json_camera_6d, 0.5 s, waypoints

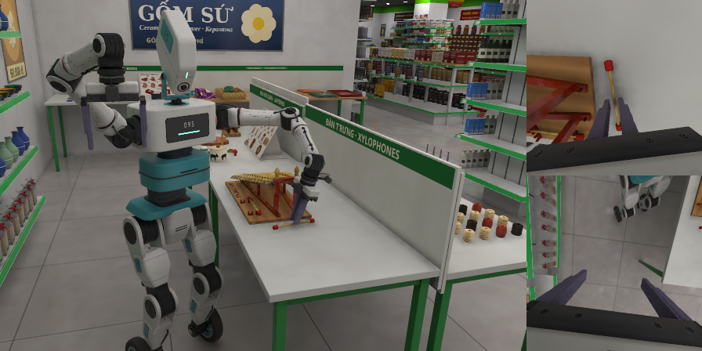R -400 -88 1170, -2 95 32, 97 -7 25, 128. L 129 179 1727, -27 90 35, 42 44 -80, 19. Base. Camera 739, 2 -95 -31
{"right": {"position": [-0.400, -0.088, 1.170], "rotation": [-0.261, -0.309, 0.914, 0.965, -0.068, 0.253], "gripper": 0.128}, "left": {"position": [0.129, 0.179, 1.727], "rotation": [0.867, 0.069, 0.494, 0.419, 0.436, -0.797], "gripper": 0.019}, "base": [0.000, 0.000, 0.000]}

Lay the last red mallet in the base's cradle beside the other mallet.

{"right": {"position": [-0.400, -0.088, 1.171], "rotation": [-0.261, -0.309, 0.914, 0.965, -0.068, 0.253], "gripper": 0.128}, "left": {"position": [0.128, 0.190, 1.730], "rotation": [0.869, 0.072, 0.490, 0.414, 0.438, -0.798], "gripper": 0.019}, "base": [0.000, 0.000, 0.000]}
